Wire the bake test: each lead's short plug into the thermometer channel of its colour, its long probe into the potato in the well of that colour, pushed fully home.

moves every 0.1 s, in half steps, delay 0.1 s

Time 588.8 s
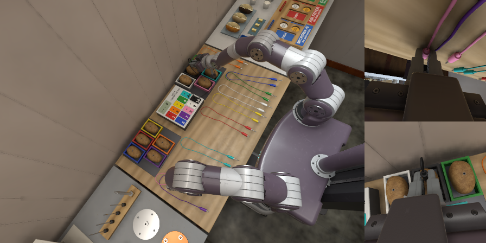C567 R489731437440563550562497579012e560644378 L506753263564577496507500600011e491643263

hold
hold
R502498497
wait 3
R501498498500484500500
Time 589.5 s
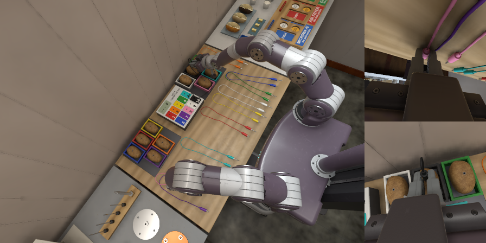C567 R489731437440563550562497579012e560644378 L506753263564577496507500600011e491643263

R501496498500470500500
R503498500500466500500
R501498498498464499500
R501498498498464499500
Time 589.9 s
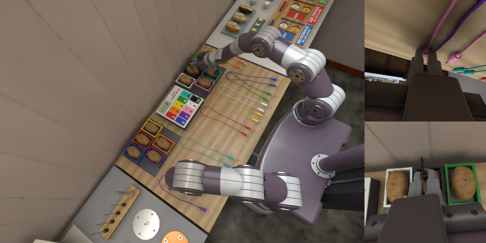C567 R489730437432563537544496590012e562644382 L506753263564577496507500600011e491643263

R502500497498466499500
R502500497500478500500
hold
hold
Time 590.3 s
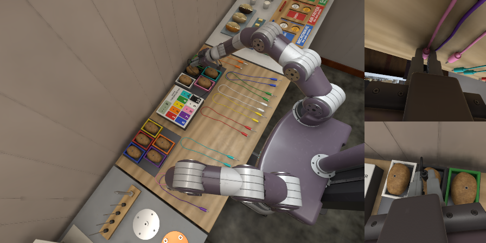C567 R489731437426564522526496597012e564645388 L506753263564577495507500600011e491643263

hold
hold
R502504497
R502512497
R501520498
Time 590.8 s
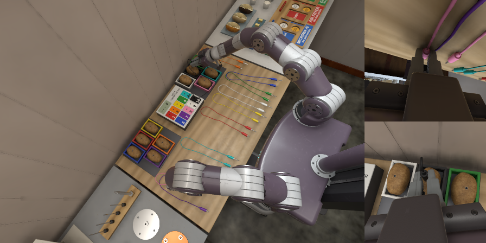C567 R489731437426564522526496597012e564645388 L506753263564577496507500600011e491643263

R502524497
R504530495
R504532495498500499500
R504538495 L501504498
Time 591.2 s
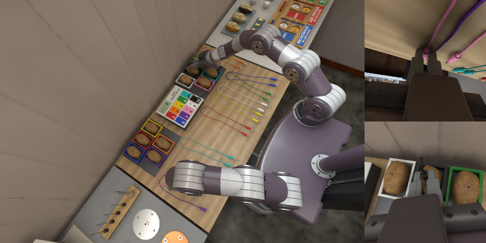C567 R489734437426563523526496596012e564648389 L506753263563577496507500600011e491643263

R505544494
R505532494
R505524494
R502512494
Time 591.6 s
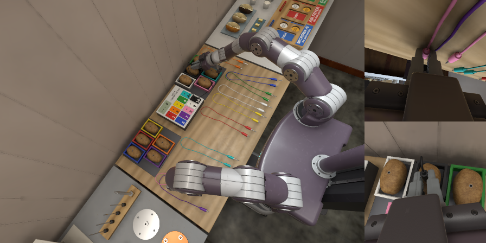C567 R489737437424561523526496596012e563652390 L506753263564577496507500600011e490643263

R502500494
R502498494
hold
hold
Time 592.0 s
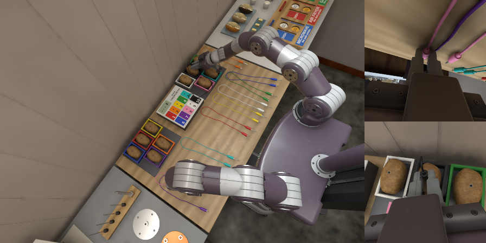C567 R489737437426563522526496596012e563650389 L506753263564577495507500600011e490643263

hold
hold
R501498498500500500514 L498482506500504510500
L492458517502510517500
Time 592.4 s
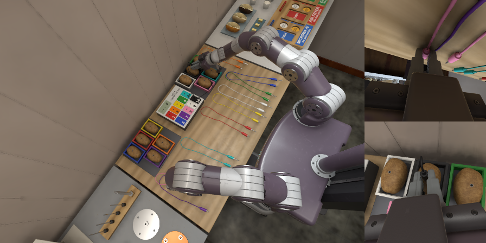C567 R489737437426563522526496596012e563650389 L506753263563577495507500600011e490643263

L490440533504516521500
L491438541504520524500
L498460529503514515500
hold
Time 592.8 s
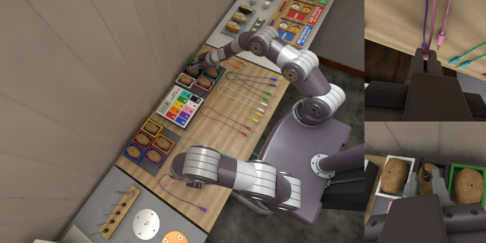C567 R489737437426563522526497596026e563650389 L503741270548587490520500598011e500628269

hold
hold
R502494497502504494500 L499486514502508507500
R508488496506508487500 L498464542505520517500
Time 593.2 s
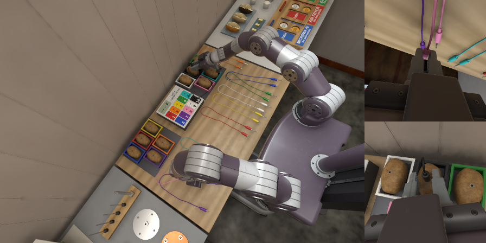C567 R489737437427564523526496596026e563650389 L503740271548587490521500598011e501626270

R514482496510512480500 L497454559507526523500
R515476494514516476500 L496454566510528523500
R519474489513516474500 L495460565510526520500
R523470487510514475500 L494468562511524519500
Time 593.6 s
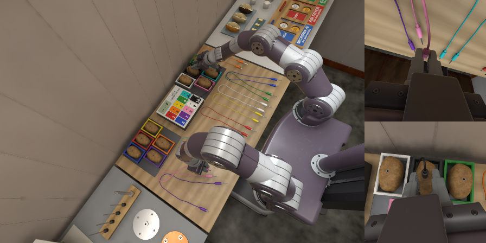C567 R491733436440572535534484593026e561643384 L502731284530595487540500592011e513616276

R530472481504512475500 L495472558511522519500
R541472471496508479500 L496476553510518516500
R548472464488506483500 L498480547510514513500
R553476462484504485500e516450490 L497482546510514513500e524488509
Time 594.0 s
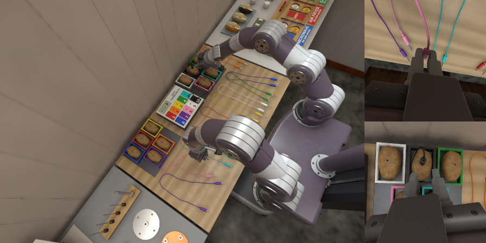C567 R499727431455580539538477590026e561634377 L501725296515598490554500584011e523610281

R562478457478504483500 L494480556512518517500e533494506
R586470430470506476500 L493474573517520521500e538494507
R593464418469508475500 L490470587521520522500e530490514
R595484425471510472500 L488476593523520523500e523496516
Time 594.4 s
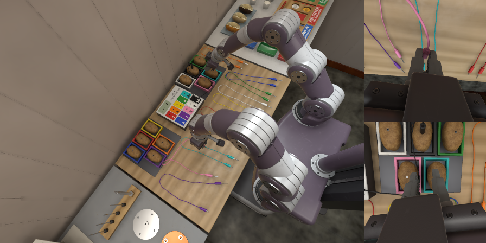C567 R513722421468591528540486591026e567622374 L499721311501600499565500576011e529607283

R590494431473510473500 L480480599524520524500e515500520
R589500430473508473500 L475484603527518524500e508506522
R590504428474508472500 L468488602530514524500e500514526
R593508428475510470500 L458494602531510525500e491522531
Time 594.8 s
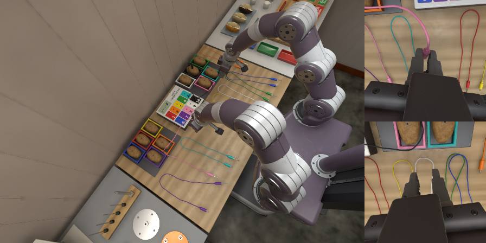C567 R533721405488599510544496590026e573613369 L494717333484597518575500566011e533607287

R591512427475510470500 L449502590530506524500e481530534
R591516427476508469500 L445510573527502521500e475534531
R590520428478506467500 L456508547519500515500e480526522
R589524425479506465500 L479504517e490512510
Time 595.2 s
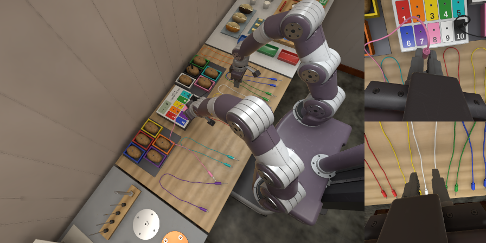C567 R552724389510599493550501587026e576611367 L483718351471588537577499563011e530613294

R589530425480504467500 Le498504503
R588536427480502467500 L501498496
R575544437482502468500
R556550452487500472500
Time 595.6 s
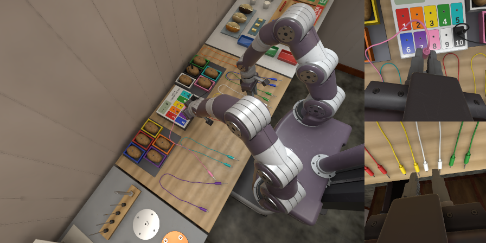C567 R571732374533592478552502585026e572614369 L482718352469587539577499563011e529615295

R535538469492500481500
R514514488496500492500
hold
R502498497
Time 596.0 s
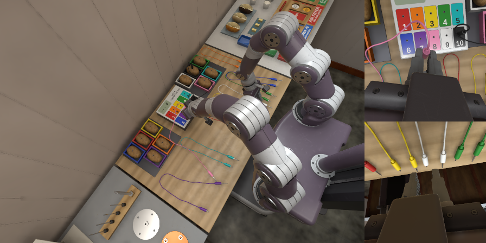C567 R577738369544586473552500585026e566623372 L482718353469587539577499563011e529615295

hold
hold
hold
R498500499
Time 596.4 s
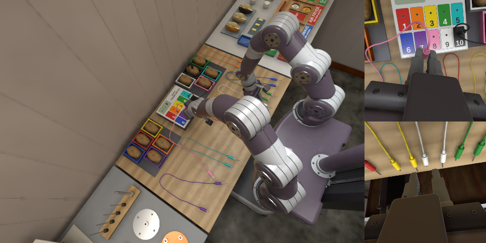C567 R577738369544586473552500585026e565623372 L482718352469587539577499563011e529615295

hold
hold
R505502497500500500495 L499498502502500501500
R519526489495500493500 L493500525507502508500
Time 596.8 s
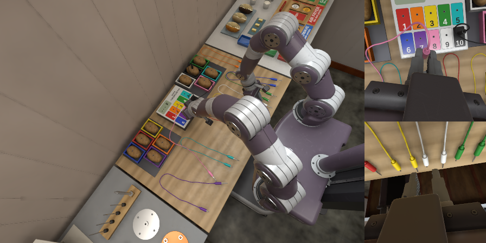C567 R577739369544586473552500585026e565623373 L482718352469587539577499563011e529615295

R535550482491500485500 L489504550514504514500
R532558485491500485500 L487520561520506516500
R521552489491500488500 L491536559524508519500
R512534491e489534511 L499554537524506519500e478554544
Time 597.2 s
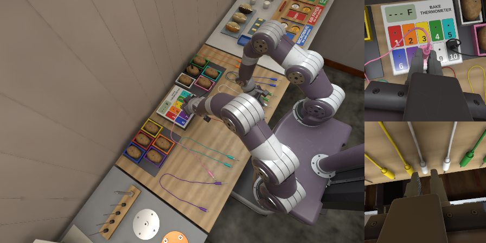C567 R582749366551579467553501585021e560634377 L479722363463579549580500561011e527620300

R507514495500500497479e495518503 L504564511522502517500
R501504498e496506502 L505558497519500515500
L502544494514500511500
L501530496508502506500
